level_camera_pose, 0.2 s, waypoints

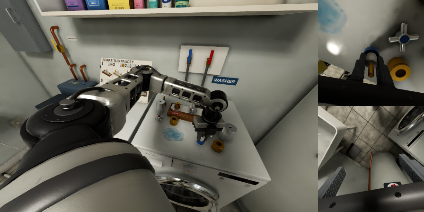R 439 54 -154, 0 100 0, -58 0 82, 110. L 202 422 303, 0 100 0, 100 0 4, 21. Base. Head 55 38. Camera 474, 0 61 79, 100 0 0
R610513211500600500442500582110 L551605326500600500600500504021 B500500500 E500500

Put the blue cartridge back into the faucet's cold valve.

L553599330500600500600500508000
